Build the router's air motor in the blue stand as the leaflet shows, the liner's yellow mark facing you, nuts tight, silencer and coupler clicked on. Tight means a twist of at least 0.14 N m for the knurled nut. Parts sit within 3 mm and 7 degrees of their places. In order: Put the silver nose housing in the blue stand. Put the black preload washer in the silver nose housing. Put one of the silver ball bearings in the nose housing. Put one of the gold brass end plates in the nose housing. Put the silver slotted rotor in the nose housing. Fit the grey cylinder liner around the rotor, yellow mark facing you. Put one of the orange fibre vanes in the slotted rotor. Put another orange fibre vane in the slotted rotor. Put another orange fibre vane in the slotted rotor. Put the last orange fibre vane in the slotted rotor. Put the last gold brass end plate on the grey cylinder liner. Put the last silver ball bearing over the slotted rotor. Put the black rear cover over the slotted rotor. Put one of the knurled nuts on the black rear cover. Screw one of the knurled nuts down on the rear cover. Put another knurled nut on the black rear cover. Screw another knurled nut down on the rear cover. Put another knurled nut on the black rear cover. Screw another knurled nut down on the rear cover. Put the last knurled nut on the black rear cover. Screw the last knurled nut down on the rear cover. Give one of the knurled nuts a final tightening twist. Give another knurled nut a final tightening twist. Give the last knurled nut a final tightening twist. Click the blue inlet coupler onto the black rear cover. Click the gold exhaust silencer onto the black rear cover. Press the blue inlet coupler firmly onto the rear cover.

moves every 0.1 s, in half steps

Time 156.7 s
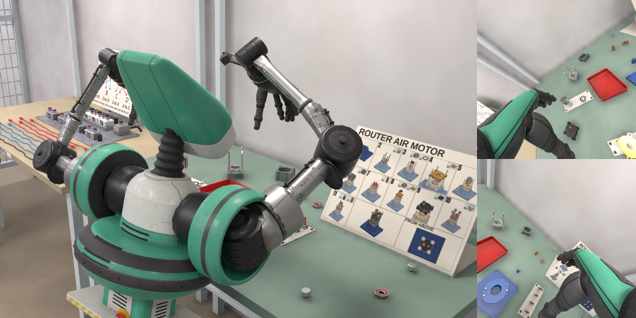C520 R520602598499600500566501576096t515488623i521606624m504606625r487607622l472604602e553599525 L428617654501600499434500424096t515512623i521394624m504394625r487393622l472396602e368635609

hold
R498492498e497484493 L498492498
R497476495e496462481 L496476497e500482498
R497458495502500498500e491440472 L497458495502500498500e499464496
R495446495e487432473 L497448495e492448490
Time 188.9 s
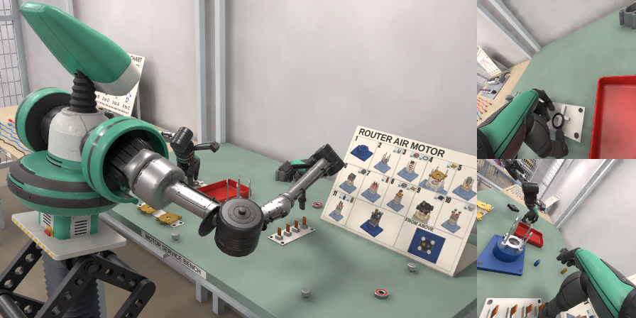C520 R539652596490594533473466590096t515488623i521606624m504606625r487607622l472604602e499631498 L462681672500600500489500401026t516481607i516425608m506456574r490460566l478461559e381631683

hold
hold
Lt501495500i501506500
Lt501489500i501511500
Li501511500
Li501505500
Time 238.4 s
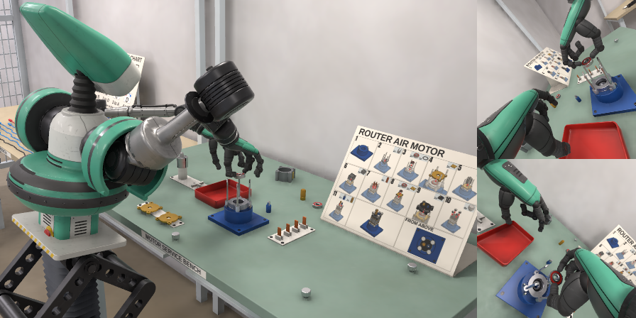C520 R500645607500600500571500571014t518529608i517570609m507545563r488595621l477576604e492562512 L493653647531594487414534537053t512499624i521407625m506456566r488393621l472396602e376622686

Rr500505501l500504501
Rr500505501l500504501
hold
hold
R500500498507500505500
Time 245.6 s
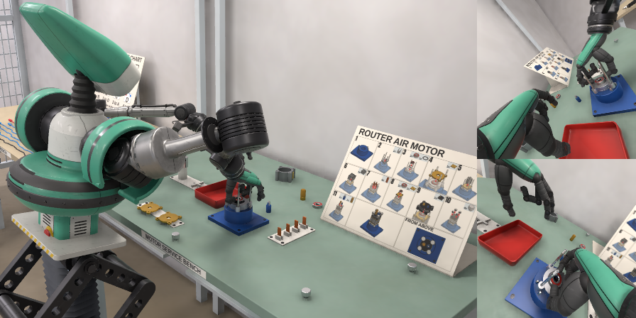C520 R500665608488598518571496571016t517526607i517568608m507546563r487607622l472603603e501580506 L492652647531594487414534537053t512499624i521407625m506456566r488393621l472396602e376622686

R496504497
R497504495
R497504493
R497504493
R498504491
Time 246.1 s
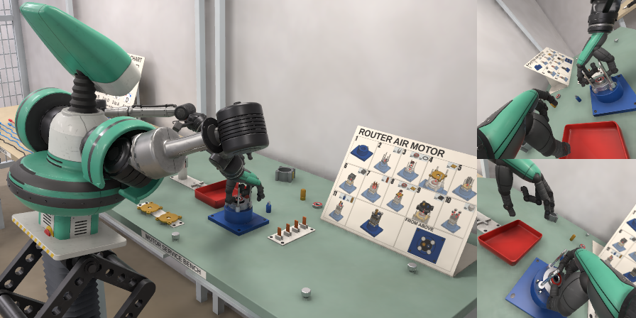C520 R500665608488598518571496571015t517526607i517568608m507546563r487607622l472603603e501581506 L493653647531594486414534537053t512499624i521407625m506456566r488393621l472396602e376622686

R500504492
R502504492
R503504494
R505504495
R505504497
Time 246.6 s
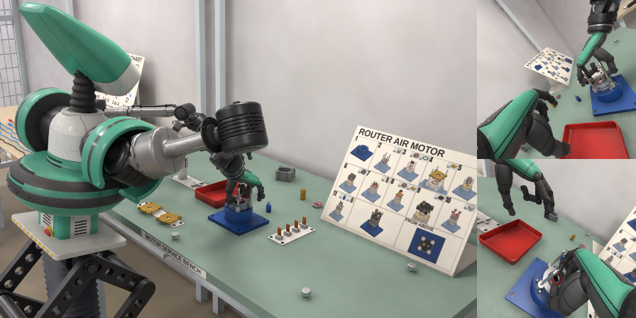C520 R500665607488598518570496571015t517526607i517568608m507546563r487607622l472603603e501580506 L492652647531594486414534537053t512499624i521407625m506456566r488393621l472396602e376622686

R504504499
R504504501
R502504500
R500504498
R499504496
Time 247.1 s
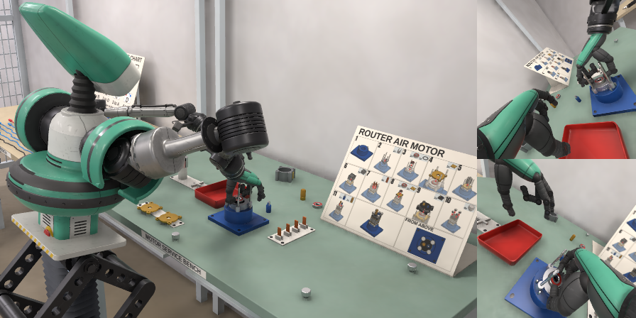C520 R500665608488598518570496571016t517526607i517568608m507546563r487607622l472603603e501580506 L492652647531594487414534537053t512499624i521407625m506456566r488393621l472396602e376622686

hold
hold
hold
R501500496
R501496496
R501492496
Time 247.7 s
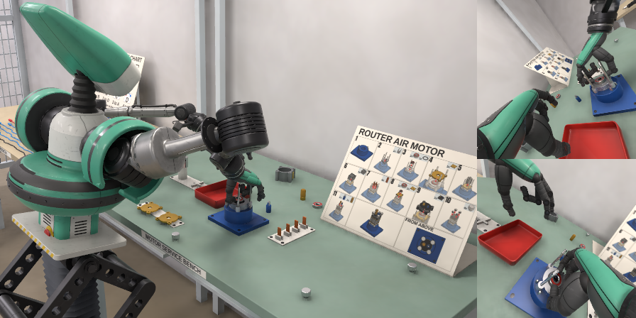C520 R500664608487598518570496571016t517526607i517568608m507546563r487607622l472603603e501580506 L493653647531594486414534537053t512499624i521407625m506456566r488393621l472396602e376622686

R501488496
hold
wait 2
R500498498
hold
hold
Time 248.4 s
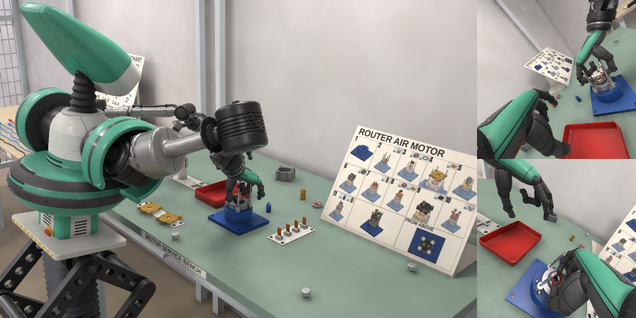C520 R500663608487597518571496571016t517526607i517568608m507546563r487607622l472603603e500580505 L493653647531594486414534537053t512499624i521407625m506456566r488393621l472396602e376622686

R500498498492502490500
R498498500483502482500
R498498502481500480500
R498498502483500482500
R498500500488500488500
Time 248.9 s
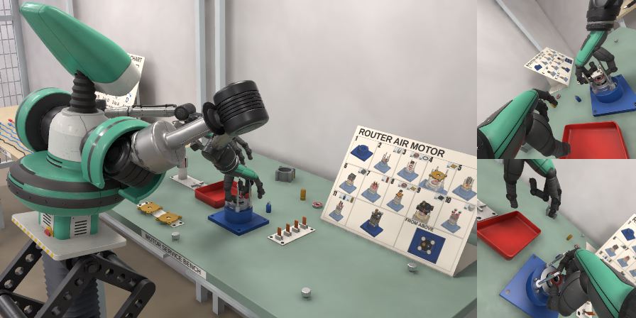C520 R500663607501600504571497571016t517526607i517568608m507546563r487607622l472603603e500572516 L493653647531594487414534537053t512499624i521407625m506456566r488393621l472396602e376622686

hold
R500500500500500500500
hold
hold
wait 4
R500502500
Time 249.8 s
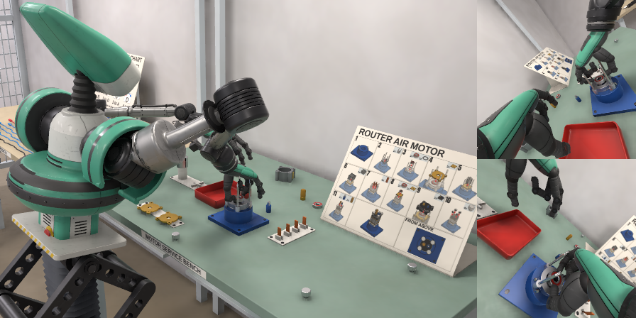C520 R500664607502600503570496571016t517526607i517568608m507545563r487607622l472603603e500572517 L493653647531594487414534537053t512499624i521407625m506456566r488393621l472396602e376622686

R502506500
R500506500
R500504500
R500504500
R500504500
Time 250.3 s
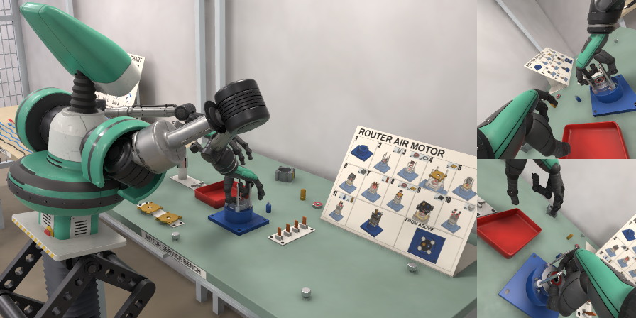C520 R500665607502600503570496571016t517526607i517568608m507545563r487607622l472603603e501572518 L493653647531594487414534537053t512499624i521407625m506456566r488393621l472396602e376622686

hold
hold
hold
R500502498
R500504498
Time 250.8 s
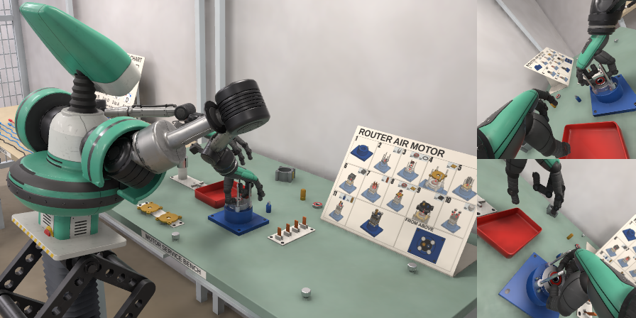C520 R500666607502600503570496571015t517526607i517568608m507545563r487607622l472603603e501573518 L492652647531594487414534537053t512499624i521407625m506456566r488393621l472396602e376622686

R500504500
hold
hold
Rt498493504i500506497
Rt497489506
Rt497486509i498513504
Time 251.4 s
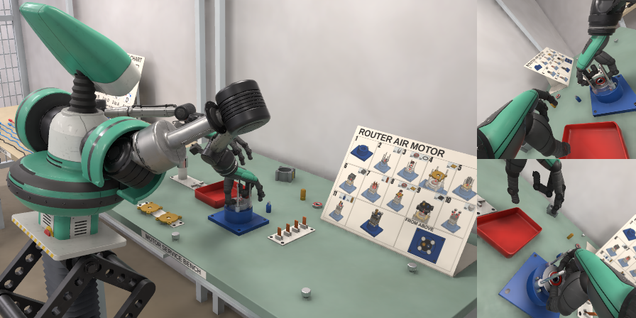C520 R500666608502600503571496571020t516523609i517571605m507545563r487607622l472603603e501573519 L493653647531594487414534537053t512499624i521407625m506456566r488393621l472396602e376622686

R498502498t497484508i501510504
Rt497483507i503500504
Rt496481506i503498504
Rt496482505
Rt497486504i500501503
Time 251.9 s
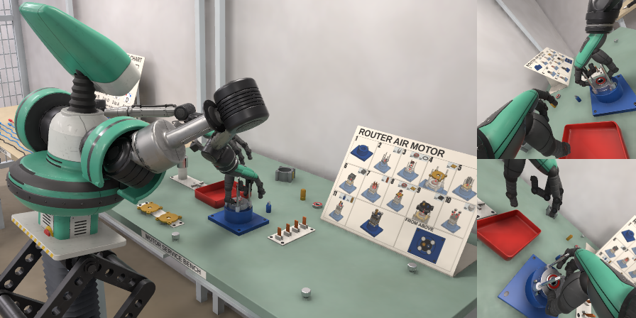C520 R501664608502600503571496571030t514516615i519577613m507545563r487607622l472603603e500572518 L492652647531594486414534537053t512499624i521407625m506456566r488393621l472396602e376622686

Rt498490503i500503503
Rt499495503i500503503
Rt500499502i500504503
Rt500501501i499504502
R501514496t500499502i499504502
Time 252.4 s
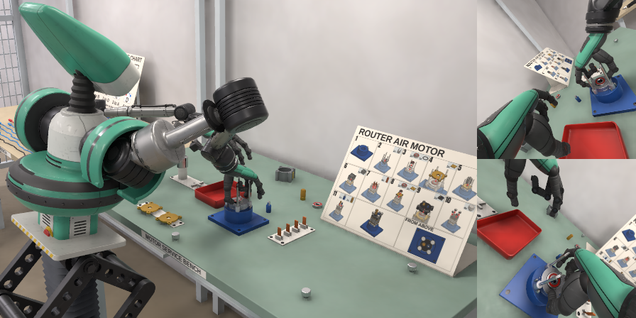C520 R500664608501600503570497571030t514519615i519582617m507545563r487607622l472603603e500572518 L492652647531594487414534537053t512499624i521407625m506456566r488393621l472396602e376622686

R503500496t499495504i499504502
R502484498t498488506i500504502
R502464498t497483505i500504502
R500446500t498487504i500505502
R498440500500500498500t499494502i500505501
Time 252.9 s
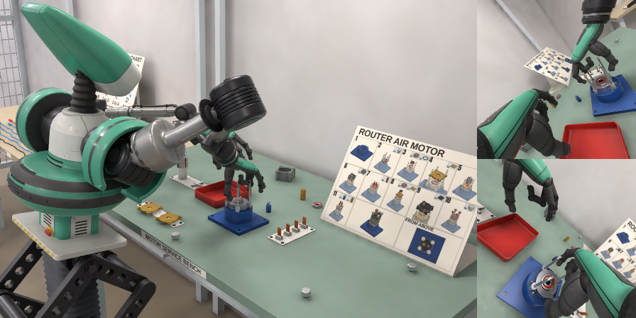C520 R501657607502600503570497571048t512504621i518589620m507545563r487607622l472603603e498569514 L493653647531594486414534537053t512499624i521407625m506456566r488393621l472396602e376622687

R498442500i500505501
R500442500t500502501i500503501
R502444500t500500502i501498503
R502450500t500499502i502496503
R500460500t500498501
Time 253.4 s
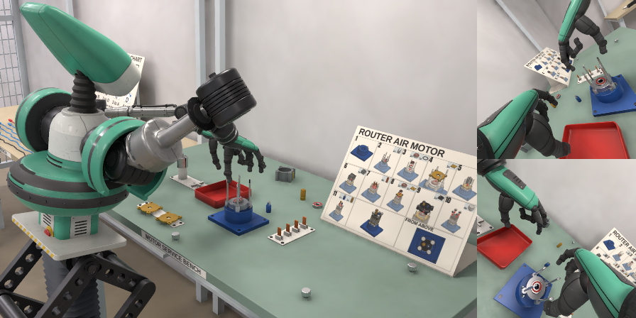C520 R500642607502600503570496571051t512503624i519591623m507545563r487607622l472603603e492565508 L493652647531594486414534537053t512499624i521407625m506456566r488393621l472396602e376622686

R500476500i502500502
R500492500t500499500i501502501
Rt500499500i501503501
hold
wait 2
Rt500498500i500502500m500498503
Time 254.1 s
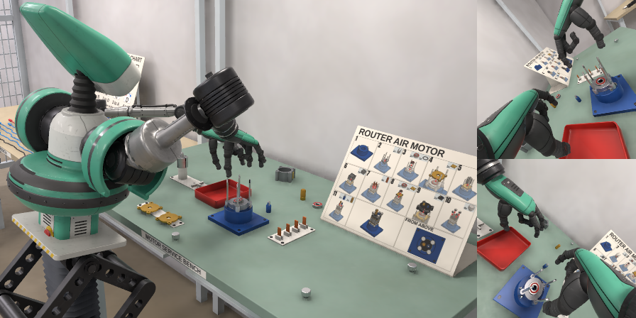C520 R500639607502600503570496571053t512501624i521593625m507545563r487607622l472603603e491565507 L493652647531594487414534537053t512499624i521407625m506456566r488393621l472396602e376622686

Rt501494500i500503500m499497521
Rt503491500i500510500m498515550
Rt503491500i500510499m497547557
Rt503492499m498563540
Ri500502499m499549514
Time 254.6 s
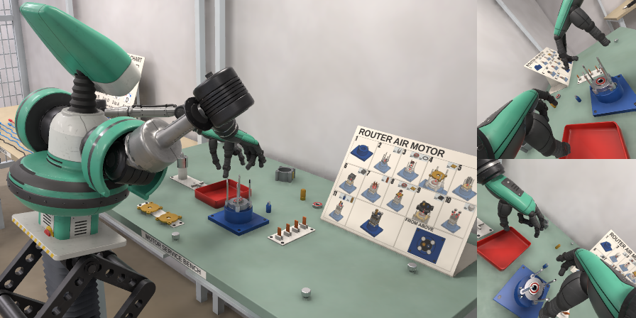C520 R500639607502600503570496571088t515490624i521603625m504583625r487607622l472603603e492565507 L493652647531594487414534537053t512499624i521407625m506456566r488393621l472396602e376622686

hold
Rm500507499
Ri500506498
Ri501499500
Ri501483504
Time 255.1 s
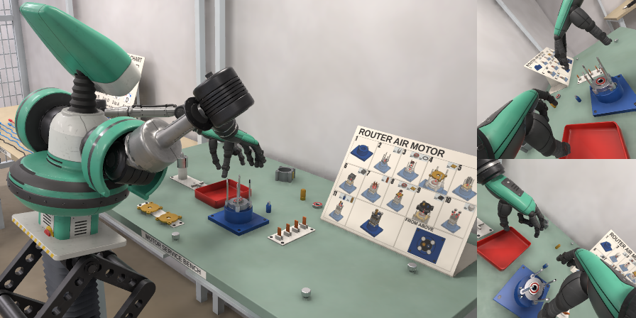C520 R500639607502600503570496571096t515488623i521605625m504606625r487607622l472603603e492565507 L493652647531594487414534537053t512499624i521407625m506456566r488393621l472396602e376622686

Ri502483504
Ri501483503
Ri499482501
Ri499483500
Ri499486499
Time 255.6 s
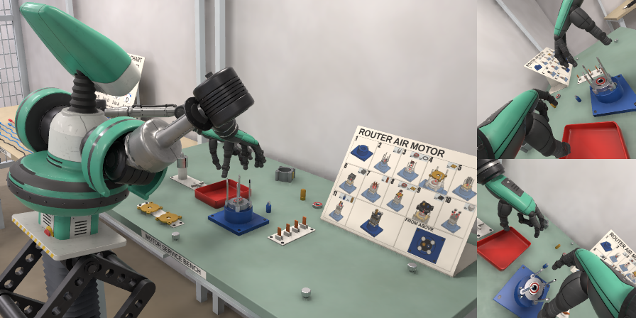C520 R500639607502600503570496571088t515488623i522575629m504606625r487607622l472603603e491565507 L493653647531594487414534537053t512499624i521407625m506456566r488393621l472396602e376622686

Ri500492499
Ri499493498
Ri499494498
Ri499494498
Ri500495498
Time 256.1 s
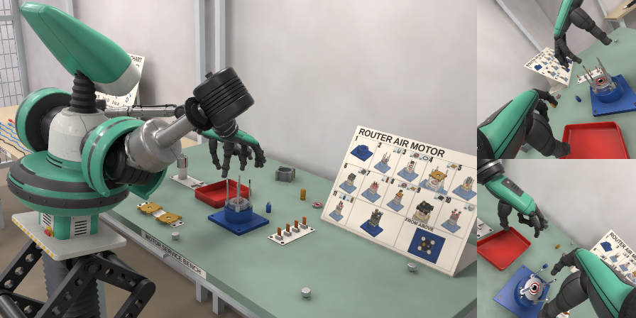C520 R500639607502600503570496571082t515488623i521563626m504606625r487607622l472603603e491565507 L493653647531594487414534537053t512499624i521407625m506456566r488393621l472396602e376622686

R498502498i500497499
R494510489495496503500
R487522481493492505500
R490532486495492503500
R497538495
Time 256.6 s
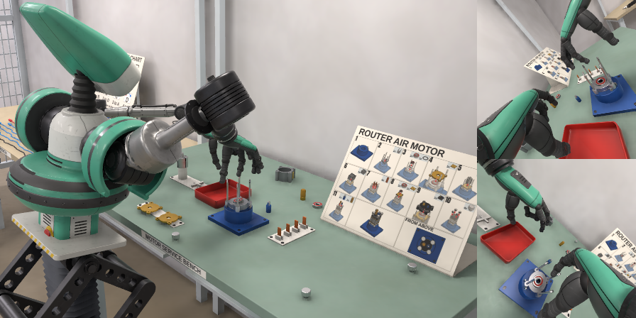C520 R499643605500600500567500574080t515488623i521560625m504606625r487607622l472603603e492566506 L493652647531594487414534537053t512499624i521407625m506456566r488393621l472396602e376622686

R498542500
R500542500
R500542500
R498542500
R498534500
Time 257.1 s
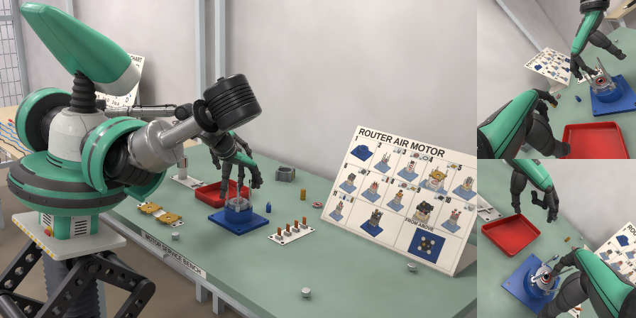C520 R498655605500600499567500574080t515488623i521560625m504606625r487607622l472603603e496569511 L493653647531594487414534537053t512499624i521407625m506456566r488393621l472396602e376622686

R500524500502500500500
R500512500
hold
hold
hold
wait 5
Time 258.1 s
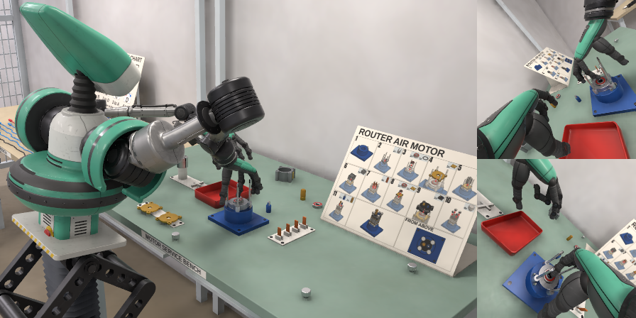C520 R498659605500600500567500574080t515488623i521560625m504606625r487607622l472603603e497570512 L493653647531594487414534537053t512499624i521407625m506456566r488393621l472396602e376622686

R500504500
R500510500
R500514498
R500512498
R500506500
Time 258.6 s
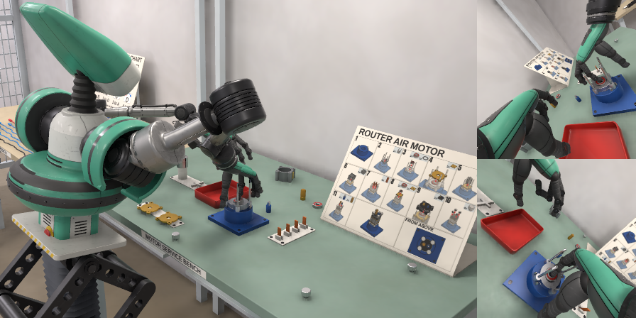C520 R499661604500600500567500574080t515488623i521559625m504606625r487607622l472603603e498571513 L493653647531594487414534537053t512499624i521407625m506456566r488393621l472396602e376622686

R500502500
hold
Ri501501500
hold
hold
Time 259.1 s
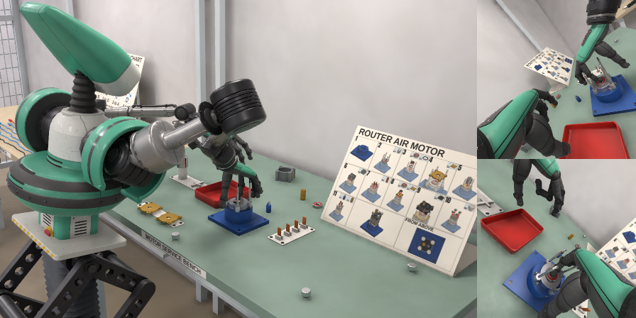C520 R499662604500600500567500574080t515488623i522560625m504606625r487607622l472603603e499571513 L493653647531594487414534537053t512499624i521407625m506456566r488393621l472396602e376622686

R502500498
Ri499500501
R504500499
R505500497i498500501
Ri498501500
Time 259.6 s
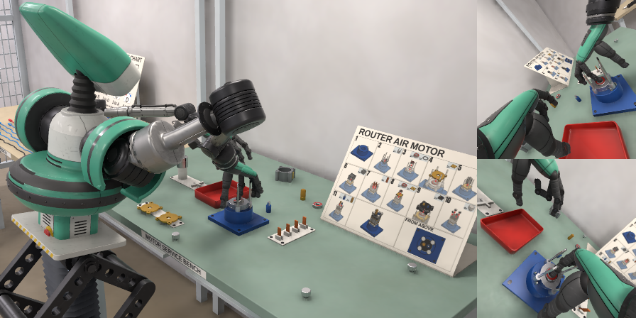C520 R499661604500600501567500574080t515488623i521559626m504606625r487607622l472603603e498571512 L492652647531594486414534537053t512499624i521407625m506456566r488393621l472396602e376622686

Ri498502499
Ri499505499
hold
R504502499i501506501
Ri503506502
